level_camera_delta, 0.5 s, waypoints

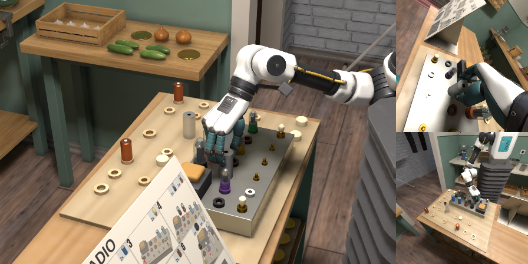R 61 767 1108, -2 100 -6, -70 -5 -71, 24, tips 15 26 124, 25 65 125, 6 65 124, -10 43 56, -22 42 51. Base. Camera 882, 0 53 85, 100 0 0

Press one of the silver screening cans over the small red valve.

R500495500500500499485t503529490i497485495m499488496r500499500l501499501 B500500500
